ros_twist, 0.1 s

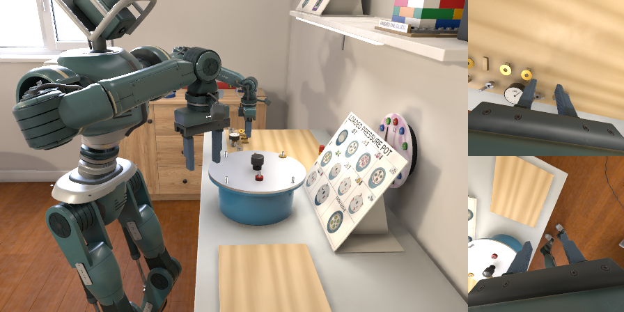R 444 -202 294, 0 0 -100, -51 -86 0, 58. L 270 592 75, -1 0 -100, 44 -90 0, 38. Base. Camera 787 -902 635, -33 86 -39, 93 37 1

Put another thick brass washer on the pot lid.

right_twist: {linear: {x: 0.000, y: 0.000, z: 0.000}, angular: {x: 0.00, y: 0.00, z: 0.00}}
right_gripper: {position: 0.058}
left_twist: {linear: {x: -0.072, y: 0.102, z: -0.035}, angular: {x: -0.02, y: -0.01, z: -0.14}}
left_gripper: {position: 0.038}
cmd_vel: {linear: {x: 0.000, y: 0.000}, angular: {z: 0.00}}
